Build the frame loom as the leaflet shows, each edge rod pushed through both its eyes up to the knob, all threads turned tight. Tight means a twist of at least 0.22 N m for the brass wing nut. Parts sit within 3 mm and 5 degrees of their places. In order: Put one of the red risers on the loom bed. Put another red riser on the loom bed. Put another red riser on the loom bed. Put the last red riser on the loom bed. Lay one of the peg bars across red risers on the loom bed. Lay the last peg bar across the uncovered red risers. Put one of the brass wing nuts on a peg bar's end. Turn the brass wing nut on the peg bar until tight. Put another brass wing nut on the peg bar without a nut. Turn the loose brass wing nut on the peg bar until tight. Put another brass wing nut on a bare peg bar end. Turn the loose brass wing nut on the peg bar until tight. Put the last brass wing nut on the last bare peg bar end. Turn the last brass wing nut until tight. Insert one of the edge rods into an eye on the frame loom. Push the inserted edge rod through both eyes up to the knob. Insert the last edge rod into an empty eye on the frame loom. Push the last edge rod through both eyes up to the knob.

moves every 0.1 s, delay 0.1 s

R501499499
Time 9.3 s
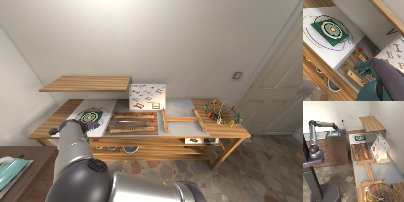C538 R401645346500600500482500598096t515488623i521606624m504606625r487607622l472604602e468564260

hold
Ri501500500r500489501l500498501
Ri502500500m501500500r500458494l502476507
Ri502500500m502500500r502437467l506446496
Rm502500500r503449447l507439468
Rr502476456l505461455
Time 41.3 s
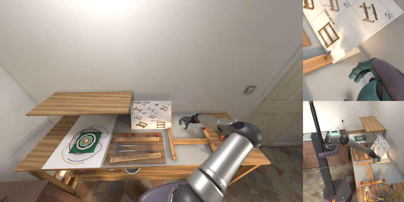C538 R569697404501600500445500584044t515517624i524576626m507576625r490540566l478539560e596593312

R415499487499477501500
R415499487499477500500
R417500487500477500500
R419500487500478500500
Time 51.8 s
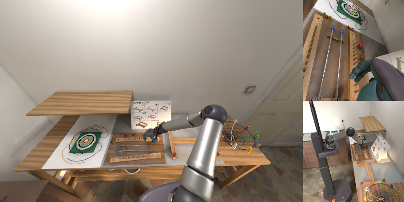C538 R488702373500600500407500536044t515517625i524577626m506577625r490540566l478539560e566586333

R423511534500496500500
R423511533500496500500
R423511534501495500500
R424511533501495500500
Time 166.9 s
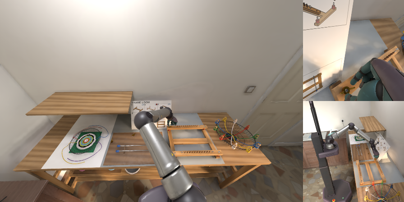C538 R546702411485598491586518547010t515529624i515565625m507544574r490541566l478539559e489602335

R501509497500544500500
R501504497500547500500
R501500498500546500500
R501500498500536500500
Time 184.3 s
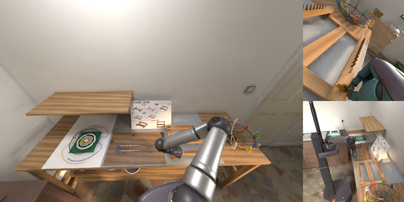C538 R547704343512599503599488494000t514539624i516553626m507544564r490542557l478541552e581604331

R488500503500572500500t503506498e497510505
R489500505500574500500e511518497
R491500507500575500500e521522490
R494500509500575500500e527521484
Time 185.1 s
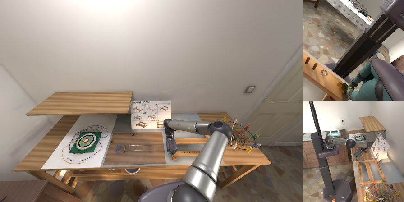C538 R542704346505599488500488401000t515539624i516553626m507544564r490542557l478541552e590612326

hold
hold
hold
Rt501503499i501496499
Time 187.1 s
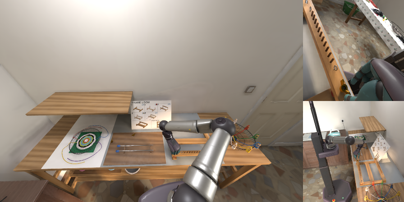C538 R545698346500600502577502437013t515527625i515567626m506543574r490541566l479539559e587600325

R508495501502424510500e517472471
R507498501500424510500e523474463
R504501501498424510500e525476457
R502504501497423508500e525480455
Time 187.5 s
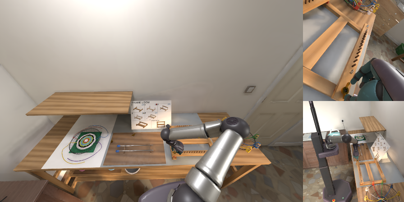C538 R547697347487599498598513516013t515527625i515567626m506543574r490541566l479539559e593591315

R500510501498423504500e522485459
R500514500499449502500e515498477
R500517498500496500500e505517505
R500515497501542500500e497531526
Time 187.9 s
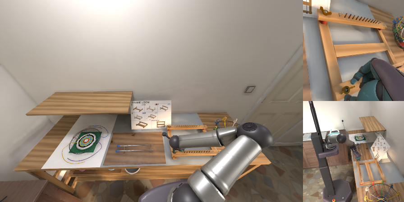C538 R546701347488598487570518570013t515527625i515567626m506543574r490541566l479539559e599589306

R500510497501568500500e492535533
R500504497500578500500e490533530
R500501497500580499500e492530524
R500500496499581499500i500500499
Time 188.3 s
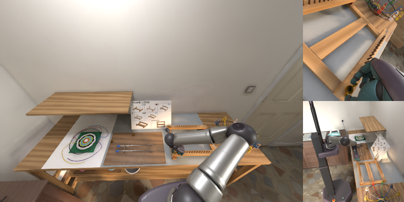C538 R547703347482598501598518500013t514527625i515567626m506543574r490541566l479539559e597600315

R499500497499581499500e502526508
R498500497499581500500t502500499
R498500497500581500500
R498499498500581500500e514519487
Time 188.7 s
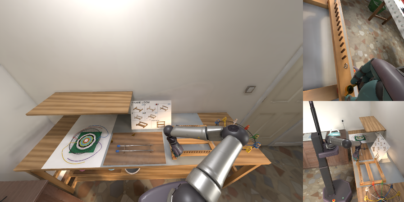C538 R546703346489598514562518423013t514527624i515567625m506544574r490541566l479539559e598607317

R497499498500581500500t502501500
R497499499499581501500t502507499i501494499m500500499r500500499l500500499
R497499500500581501500t502514497i501488497m500500497r500500497l500500498e523511468
R497499501500581501500t502518495i502483495l501500497
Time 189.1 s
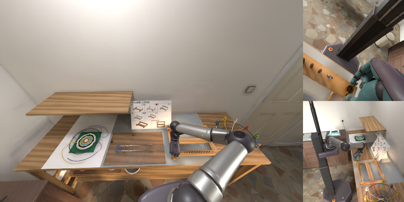C538 R546703346504598517479518404008t514530623i516562624m506544573r490541564l479539558e604611309

R498499501500581501500t502514496i501489496m500500497r500500497
R499499501500568501500t502505499i500494498m500500497r500500497l501501497e520499461
R500499501500544501500t502499501i500498500m500500497
Rt503497502i500501501m500500497r500500497l500500498
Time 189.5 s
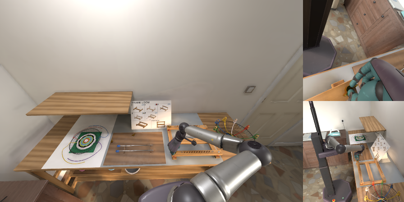C538 R546704346515598510418518446000t513539622i516559623m506544569r490541561l479540555e610612298

Rt502496502m500500497l500501498
Rr499501499l500501499
Ri499501501m500500501r499501501l500501501
R501499500500497500500t502496502i499502501m500500502r500500502l500500502
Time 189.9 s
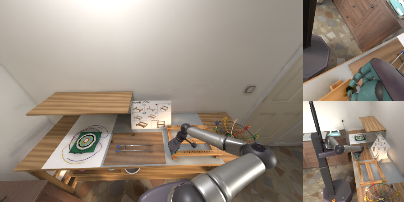C538 R546703346515598509415518451000t513538622i516560624m506544567r490541559l479540553e611612297

R502498499500476500500m500500503r500500503l500499503
R502496499500453500500t502491501i499505500m500500503
R503492498500433500500t502491501m500500503r500500502l500499502e482498534
R502488498499425500500m500500503r500499502e479495536
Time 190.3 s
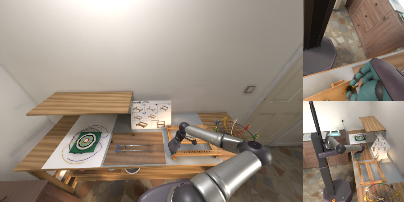C538 R546702346510598515441518421008t515531624i515564625m506544570r490541562l478539556e608612303

R502486499499423499500t501496501i500503501m500499503r500499503l501499502e479491533
R502486499500422499500m500500502r500500502l501500502
R502488500500422499500t500498500i500501500m500500502r500500502
R503490500500422499500l500500501e483481517
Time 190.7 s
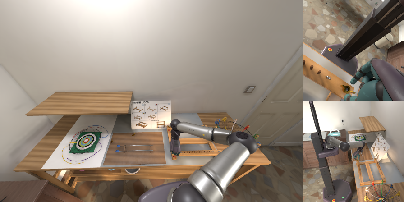C538 R547698346496598518523518404013t515527625i515567626m506543573r490540565l479539559e601608312

R502494501499422499500l500500501e488482511
R502496501499422499500e491482505
R501498501499422499500e495481499
R501499501500422500500
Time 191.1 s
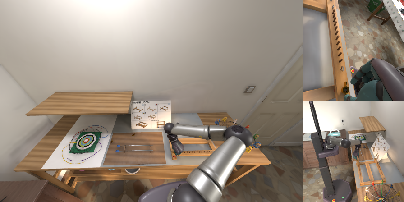C538 R547697347484598508588517457013t515527624i515567625m506543574r490540566l479539560e598602315

R500500502500422500500
R500502502500422500500e508478476
R499507501500422499500
R498513500500430499500e515490472
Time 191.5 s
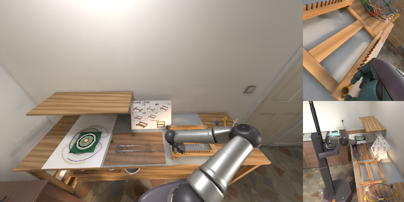C538 R547698347484598493590518540013t515527624i515567625m506543574r490540566l479539560e600595308

R499516498500471500500e509508491
R500516497501518500500e500526514
R500512497501556500500e493535529
R500507497501573500500e491536530
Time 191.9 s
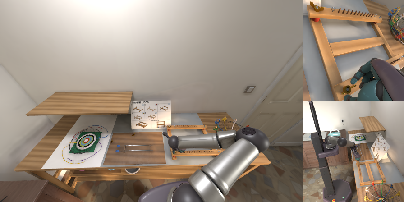C538 R547703347484598492587518546013t515527624i515567625m506543574r490540566l479539560e601600309

R499502497500578500500e491533525
R499500496500579500500
R499500496499579500500t502501500e497529511
R498500497499579500500e504527502
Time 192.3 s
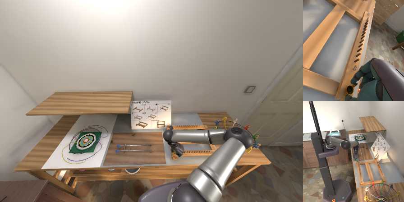C538 R547703347484598507592518464014t514526624i515567625m506543574r490540566l479539560e599609315

R498500497499579500500
R498500498499579500500t503501501e511523489
R498499498499580500500
R497499499500580500500e518518476
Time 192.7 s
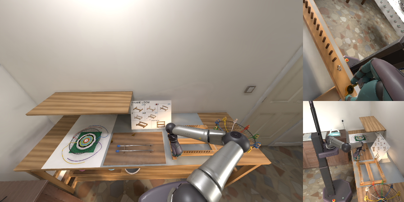C538 R547703346495598517531518407014t514527625i515567625m506543574r490540566l479539560e602616313

R497499499500580500500i499499501
R497499500500579501500t503501500e524513461
R498500500500579501500
R498499501500576501500
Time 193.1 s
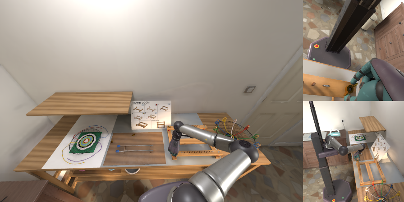C538 R546703346510598515448518417013t515527625i515567626m506543574r490540566l479539560e609620302

R499499501500555501500t502501499i500499499e515502467
R499499500500532501500
hold
hold
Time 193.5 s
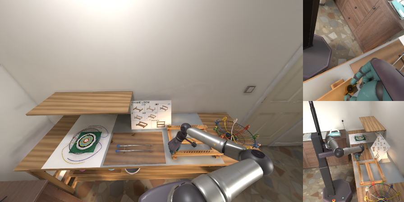C538 R546704347515598508415518450013t516527624i515566625m506543574r490540566l479539560e612621294

hold
Rt501501500
R500498499500487500500
R501496498500463500500i500501500
R501493498500441500500e485496533
